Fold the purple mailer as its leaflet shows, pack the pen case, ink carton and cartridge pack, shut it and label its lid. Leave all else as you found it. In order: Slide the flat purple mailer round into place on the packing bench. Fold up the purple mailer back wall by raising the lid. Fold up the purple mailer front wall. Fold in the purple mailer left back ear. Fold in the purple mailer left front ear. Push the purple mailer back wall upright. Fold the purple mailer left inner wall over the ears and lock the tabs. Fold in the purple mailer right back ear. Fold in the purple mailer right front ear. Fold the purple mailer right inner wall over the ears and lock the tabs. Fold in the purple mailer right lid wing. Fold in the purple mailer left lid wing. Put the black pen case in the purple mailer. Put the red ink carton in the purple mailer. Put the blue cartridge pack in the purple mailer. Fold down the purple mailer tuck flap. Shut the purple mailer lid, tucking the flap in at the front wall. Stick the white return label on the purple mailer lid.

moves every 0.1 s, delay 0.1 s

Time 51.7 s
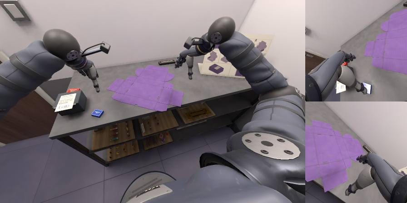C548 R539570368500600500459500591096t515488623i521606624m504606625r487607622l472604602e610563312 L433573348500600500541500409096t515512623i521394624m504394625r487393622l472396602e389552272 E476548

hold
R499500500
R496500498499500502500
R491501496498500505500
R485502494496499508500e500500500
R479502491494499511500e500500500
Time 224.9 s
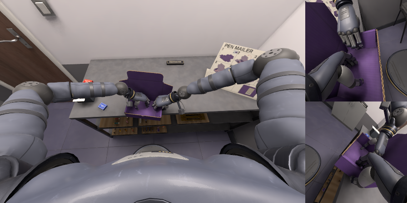C560 R512657325493600501400493504030t515526624i521571625m504572625r487568622l473570610e594554315 L481659330498598481407491464053t515487625i521419625m504419625r488419622l473418610e397574301 E497560

R504500501500500502500t501507499i499494499m500497500r500498500l500498500e508504495
R502500500500500502500t500506499i499492498m500497500r500497500l500498500e509506494
R502499500500500502500t500507498i500491498m500496499l500497500e510507493
R503499500499500502500t500508498i500491498m500496499r500497500e509508493
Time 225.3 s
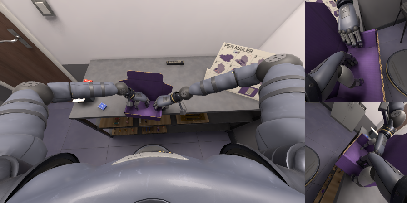C560 R513656325490599501401490504023t515531623i521569625m504569625r487566622l473568610e598557312 L481659330498598480407491464052t515487625i521419625m504420625r488419622l473418610e396574301 E497560

R503499501499500502500t501509498i500491498m500496499r500496499e509507493
R503499501500500502500t501509498i500490498m500496499l499499500e509506493
R503499500500500502500t501511497i500489498m500495499r500496498l499498500e509505493 Lr500501500
R503498500t501511496i499488497
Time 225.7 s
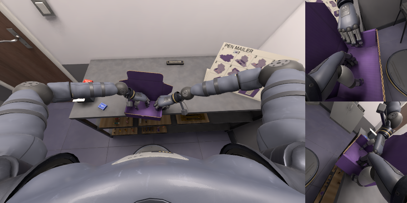C560 R514656325487599501401487504019t515534623i521568625m504567625r487565622l472566610e601560309 L481659330498598480407491464052t515487625i521419625m504419625r488419622l473418610e397574300 E497560

R502497500t501513496i499486497m500493499l500498500
Rt501514495i499486496m500493498r501497499
Rt501516495i500485496m500493498l500498500
Rt501518494m501493498 Lm498492504r500499500
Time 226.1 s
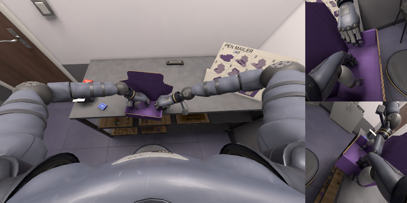C560 R514655325486599501401486504018t515534623i520567626m504566625r487564621l472563610e602560308 L481659330498598480407491464053t515487625i521419625m504419625r488420622l473418610e396574300 E497560

Rt502519493i500484495m501492497
Rt502521492l500499500
Rt502522492i499483495m500491497 Lm498492503
hold
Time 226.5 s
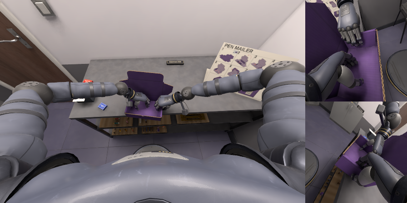C560 R514655325486599501401486504017t515534623i521567626m504566625r488564621l472562610e602560308 L482658330498598480407491464053t515487625i521419625m504419626r488419622l473418610e396574300 E497560

Rt502524490i499481494m500490496l500499500
hold
Rt502526489i500480493r500497499
hold
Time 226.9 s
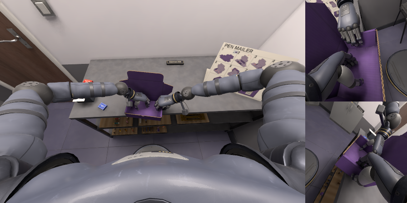C560 R514655325486599501401486504017t515534623i521566626m504565625r488564621l472561610e602560308 L482658330498598480407491464053t515487625i521419625m504419626r488419622l473418610e396574300 E497560

Rt503527488i499479493m501489496
Rt503529486i499478492m501488495l500499500
R500498501t503530486 Lm498492502
R500497501t503531485i499480492r500498500
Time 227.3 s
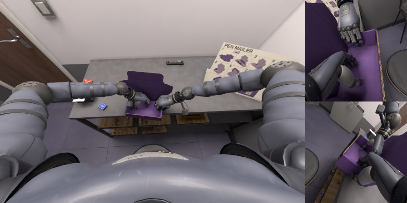C560 R514655325486599501401486504012t515536623i522563625m504562624r488562620l472560610e602560308 L481658330498598480407491464053t515487625i521419625m504419626r488419622l473418610e396574300 E497560

hold
Ri498484494m500494498r500498500l500498500
Rr500498500
Rt504528486m500493498r500498500
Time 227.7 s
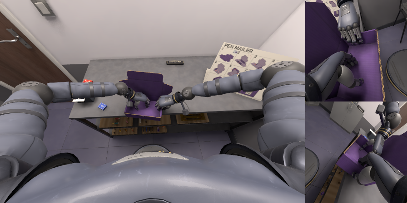C560 R514656324486599500401486504004t515539622i521559624m504558623r488559620l472559610e602560308 L481659330498598480407491464052t515487625i521419625m504420625r488419622l473418610e396574300 E497560

Rt504529486i500483493r500498500l500498500
Lm499491503
Rt504530485i499482493m501492497r500498499 Lr500501500
hold
R497499501500500499500
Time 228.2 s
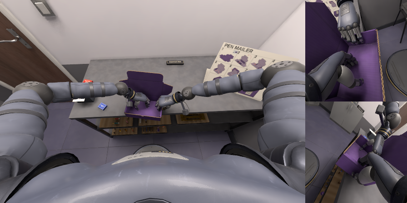C560 R514655324486599501401486504004t515539623i522558625m504557624r488557620l472557610e602560308 L481659330498598480407491464052t515487625i521419625m504420625r488419622l473418610e396574300 E497560

R496502501500500496500
R496506501500499493500
R496510501500499492500
R497511501500500493500
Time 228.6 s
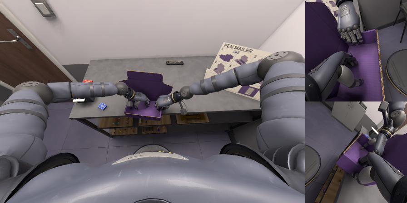C560 R514656325493600501400493503003t515539623i522558625m505557624r488557620l472557610e597555313 L481659330497598481407490464052t515487625i521419625m504420625r488420622l473418610e396574301 E497560

R498511501
R499511502499500498500 Lm500491504
hold
hold
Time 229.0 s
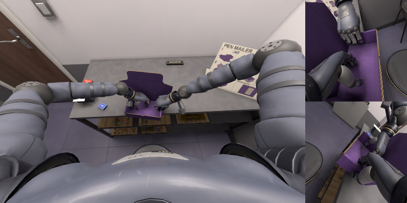C560 R514656325497600501400497504003t516539623i522557625m505557624r488556620l472557610e590549318 L481659331498598481407491464052t515487625i521419625m504419625r488420622l473418610e396574301 E497560

R499510501
Lm500491503
L497508498
R499509501 L497502498
R499507501 L497496499
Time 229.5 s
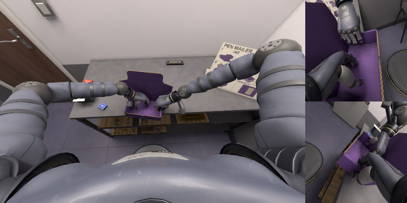C560 R514656325498600501400497504003t516539623i522557625m505556624r488556620l472557610e590549318 L481658331497598481407490464053t515487625i521419625m504419626r488420622l473418610e396574301 E497560

R499506501 L498491499
R499506504500499499500 L500489502
R502506512500496499500 L500493507m500506498
R505506520500494500500 L500498510m500508497e504496504
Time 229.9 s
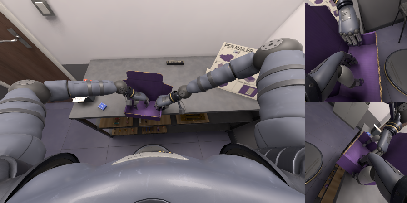C560 R514656325498600501400498503003t516539623i522558625m505557624r488557620l472557610e590548317 L480655329496598479407488464057t515487625i521419625m504411629r488420622l473418610e395571301 E497560

R508506524499494500500 L500500511500499500500m500507497
R509506524499494499500 L500500512500498500500
R508506523500494499500 L500501511
R507506522500494500500 L499501511
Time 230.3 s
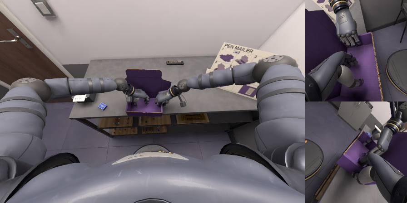C560 R515656334498600500400498494003t516540623i522558625m505557624r488557620l472557610e596559312 L480654334496598479408488463053t515487625i521419625m504419625r488420622l473418610e396571302 E497560

R507506523500494500500e494513501 L499501512500499500500
R507506520500495499500t502519492i499489496m500495498e493508502 L500503510
R505505512t500503499i500498500m500499500r500499500 L500509506
Rt500499500i500501500m500501500r500501500l500501500 L500514503
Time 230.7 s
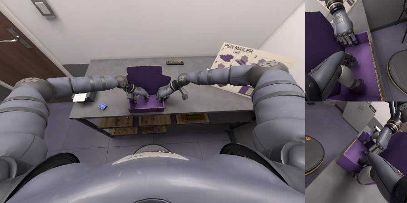C560 R518656342497600500401497486004t516540623i522559625m505558624r488557620l472557610e595564312 L480655338496598478408488462053t515487625i521419625m504419625r488420622l473418610e399572303 E497560

Rt500498500i500502500m500502500r500503500l500503500 L500515502
R502496499t500497500i500503500m500503500r500504500l500505500 L500513501
R502475496500502499500t500492500i500506500m500506500r500507500l500509500 Lr500498500
R504461495501503498500t500490501i499507499m500509500r500507501e512464499 Lr499496501
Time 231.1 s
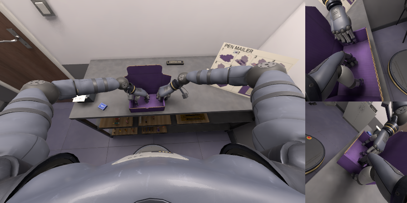C560 R518656343498600500401498485010t516537623i522562626m505561625r487560620l473559610e595564312 L481659339497598479408489462051t515487625i521419625m504422624r488422621l473418610e400575302 E497560

R510464497i499506499m499508500l500508500 Lm499496502r499495501
R513478500499501499500i499502500m499502501r500503501 Lm499495503r499494501
R510496501499501500500i500499501 Lm499495503
R505508502 Lm499494503r499494501
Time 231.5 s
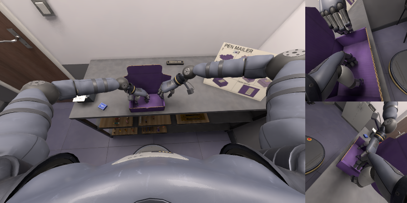C560 R522641342500600501401500488027t516528624i521569625m504569625r487567621l473569610e602552310 L481659340498598480408490461051t515487625i521419625m504422624r488422621l473418610e400575303 E497560

R502513502i500499500 Lr499494501
R500512502 Lm499493503
Rt500499500 Lm499492503r499494501
hold
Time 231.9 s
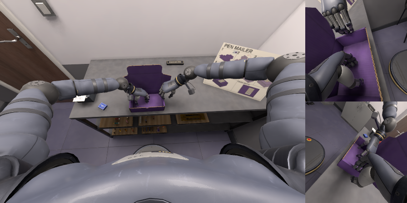C560 R523643342499600501401499489024t515527624i521565625m504566625r487567621l473570610e602554310 L481659340498598480408490461051t515487625i521419625m504421625r487419621l473418610e400575303 E497560

Ri500503501
Ri500504501 Lm499492502
R503507502i500504502m500502501 Lr500497501
R503498502i500505502m500503501 Lm499491502
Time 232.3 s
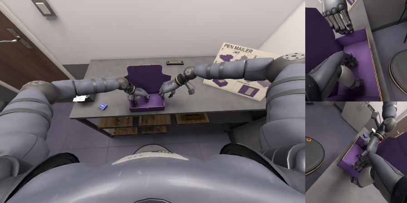C560 R523643342498600501401499489025t515526624i521565624m504566625r487567621l473570610e602555310 L481659340498598480408490461051t515487625i521419625m504421625r487418622l473418610e400575303 E497560

R504489502498502499500t500498501i499507502m500505501r500503500l500502500e504488498
R507485502495507500500t500498500i500504500m500503500e507486496
R511485502493511501500t500495500i500503499m500504499r500505500l500505500 L498509499m499491502
R514487502491513502500i500501499 Lm499491502
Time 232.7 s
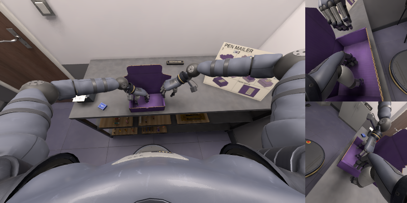C560 R525638342499600496400499496032t515524624i521572626m504571626r487570621l473572610e604550309 L481658340498598480408490461052t515487625i521419625m504420625r488419622l473418610e400574302 E497560

R514488503490514502500t500495500i500503500m500504500r500505500l500505500
R513490504489515502500 Lr499498500
R511491504489515503500t500496500i500503500m500503500r500504500l500503500
R508493505490515504500r500502500
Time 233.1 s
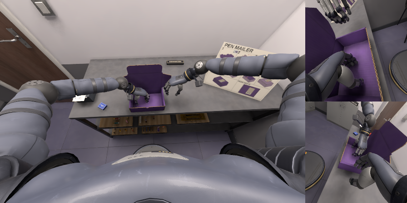C560 R531632342493598482402496518041t515519624i521575626m504575625r487575621l473577610e610548304 L481658340498598480408490461052t515487625i521419625m504420625r488418622l473418610e399574302 E497560

R506495505490514504500t500497500i500503500m500503500r500502500l500503500 Lm499491503
R505496505490514504500i500502500
R504497506490514505500t500497500i500503500m500503500r500503500l500503500 Lr499499501
R504498507491514505500t500498500
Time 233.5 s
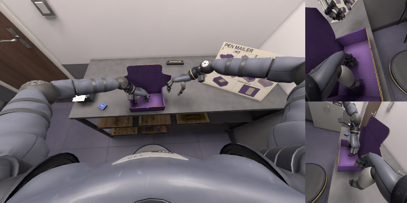C560 R533629343481594470408494539047t515516624i521578626m504578625r487578621l473580610e613549301 L481658340498598480408490461052t515487625i521419625m504420625r487418622l473418610e399574302 E497560

R505498507491514505500t500498500i500502500m500502500r500503500l500502500e507510492
R505498509490514505500e508511490 Lr500499500
R505499510490515506500t500499500r500501500e506512492 Lm500491503
R506500512491515506500e506513491
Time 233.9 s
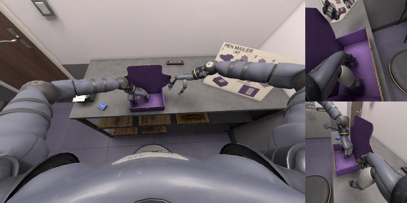C560 R535628345467587463419494559051t515514624i521580626m504580625r487581621l473583610e616554297 L481658340498598480408490461052t515487625i521419625m504420625r487418622l473418610e400575303 E497560

R506500514492514506500e506515490
R507500516492514507500e504515492 Lm499490503
R507501516492515507500e503515493 Lr499500500
R507502517492515507500e503513493
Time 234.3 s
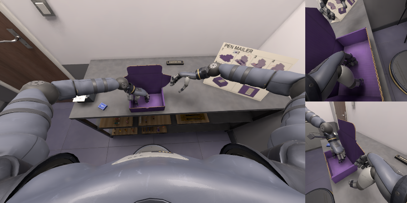C560 R537628351450578462435495576051t515514624i521580626m504580625r487581621l473583610e618560294 L481659340498598480408490461052t515487625i521419625m504420625r487418622l473418610e400575302 E497560

R507501518492514507500e501513495 Lr500501500
R506501521492514507500e499514496 Lm499489503
R504501528493514508500e495518499
R501501539495514509500e487525506
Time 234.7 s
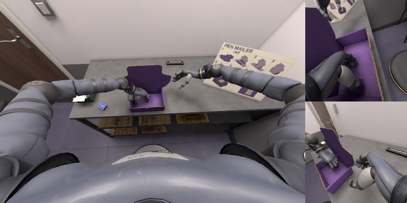C560 R539627359434567466453499588051t515514624i521580626m504580625r487581621l473583610e619566291 L481659340498598480408490461052t515487625i521419625m504420625r487419622l473418610e400575302 E497560

R498501547496513509500e479529511
R493501546496511509500e474528514
R483501536497508508500e473525514
R466501518499502504500e475519513 Lm499488503
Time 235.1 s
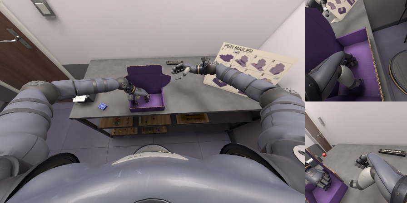C560 R537627378420555475470500595051t515514624i521580626m504580625r487581621l473583610e610577295 L481659340498598480408490461052t515487625i521419625m504421625r487419622l473418610e400575302 E497560

R461501504500498500500e481511512
R476501500500498499500e491502507
R493501501e497501503
Lm498488502
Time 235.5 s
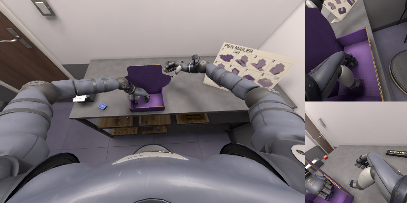C560 R525627380420554473469500595052t515514624i521580626m504580625r487581621l473583610e603582300 L481659340498598480408491461052t515487625i521419625m504420625r487419622l473418610e400575302 E497560

hold
R499501495
R494501481500499500500
R492501470
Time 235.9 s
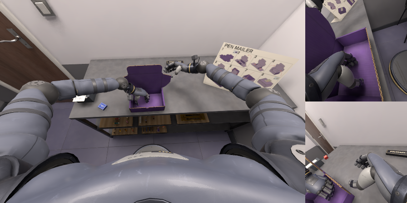C560 R524626378420554474469500595052t515514624i521580626m504580625r487581621l473583610e603582299 L481659340498598480408490461052t515487625i521419625m504420625r487419622l473418610e400575302 E497560

R494501465e522495482
R492501467t500501500i500499500m500499500r500499500l500499500e518494485 Lm499488503
R481502473t501499500e509496493
R472502480t502498501r500495500l500496500e500498502 Lm499487503r501500500
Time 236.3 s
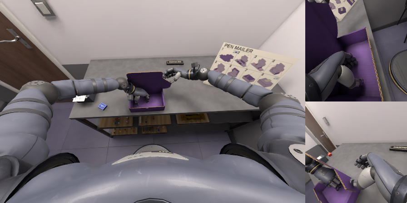C560 R521626364420554474468499595047t512518624i521579626m504580625r487581621l473582610e611581292 L480659340498598480408490461052t515487625i521419625m504420625r487419622l473418610e399575302 E497560

R472501489t504505500i500496500m500499500r500496500e495499506
R478500496t504513499i500493499m500497500r500495500l500495500e493499508
R485500500t504523495i500488498m500494499r500496500e493499508
R489501502t503516497i500492499l500497500e495499506 Lr499500500
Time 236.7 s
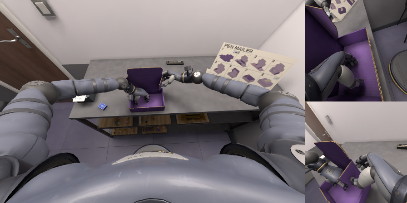C560 R511626359420554473468500595035t513525623i521574625m504577625r487575621l473577610e611580294 L481659340498598480408490461052t515487625i521419625m504420625r488419622l473418610e400575303 E497560

R491501503500502501500t502506499m500495499r500496500l500496500
R492501504499504502500t501504500i500494499m500496500r500494500l500494500
R493501504499505502500t501505499i500493499m500496500l500494500 Lm499486503
R494501504500506501500t502507499i500494499m500496500r500496500l500495500
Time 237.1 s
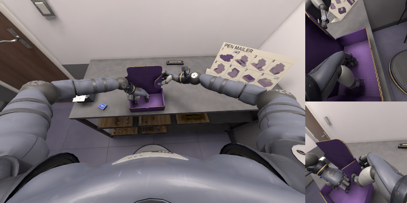C560 R508626360418552476471500596021t514534622i521567624m504571624r487569621l473572610e609580295 L481658340498598480408490461052t515487625i521419625m504420625r487419622l473418610e399575302 E497560

R494501504500506501500t502508498i500494499m500496500r500497500
R495501504499506501500t502509497i500494499m500496499r500497500l500497500
R496500504499504501500t501509497i500494499m500496499r500497500l500497500
R498500504500503501500t501509498i500494499m500496500r500497500 Lr500499500
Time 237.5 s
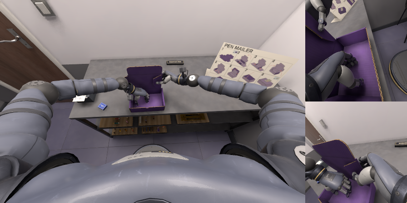C560 R506626361415550482480500598010t515540621i521562624m504566624r487565621l473567610e609578297 L481658340498598480408490461052t515487625i521419625m504420625r487419622l473418610e400575302 E497560

R499500504500502500500t501507498i500495499r500497500l500498499 Lm498486504
R499501503500502500500t501503499r500497500l499497499
R499501503500502500500t501502500
R499501503500502500500t500500501i500497499m500501500
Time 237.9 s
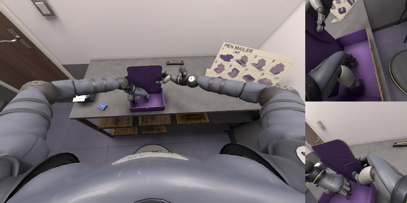C560 R506626361415550485483500599006t514541621i521561624m504563624r487562621l472564609e609576298 L481658340498598480408490461052t515487625i521419625m504420626r487419622l473418610e399575303 E497560

R499501503500502500500t501504499i500496499m501500500
R499501503500502500500t500501500i500499500m500501500 Lr500501500
Rt501504499i500498500m500498500r500498500l500498500 Lm499485503
Rt501506498i500496499
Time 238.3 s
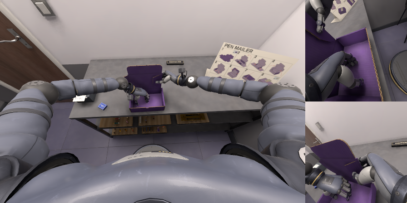C560 R506626362414550488486500599007t514540622i521561624m504563624r487561621l472563609e609574299 L481658340498598480408490461052t515487625i521419625m504420626r487419622l473418610e400575303 E497560

Rt500504499i500497499
Rt501505498i500496499 Lm499485502
Rt500503499i500497499
Rt500504499i500496499m500499500r500499500l500499500
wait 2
R499501501500499500500t501506498i499495499m500499500r500499500
R499501501500498500500t500504499i499496499
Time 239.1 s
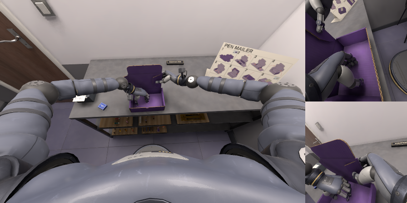C560 R506626362414550488486500599005t514540622i521560624m504560624r487559622l472560609e609574299 L481658340498598480408490461052t515487625i521419625m504420625r487419622l473418610e399575303 E497560

R499501501500497500500l500499500
R499502500500497500500i500497499
R499502500500497500500t500501500i500499500
R500502500500497500500t500499500i500501500m500501500r500501500l500501500
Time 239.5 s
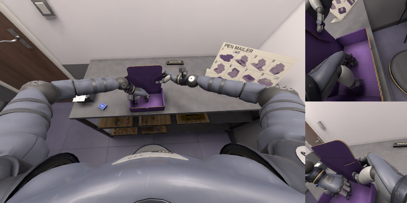C560 R506626362415550485482499598005t514540622i521560624m504560624r487558622l472559609e609577297 L481658340498598480408490461052t515487625i521419625m504420625r487419622l473418610e399575302 E497560

R502502500500495499500t500498500i500502500m500503500r500503500l500503500
R504501500500494498500t500501500i501500500m500501500r500501500l500501500
R506501500500493498500t500501499i500500499m500501500r500501500l500502500
R509501500500493498500t500498499i500502500m500503500r500503500l500504500
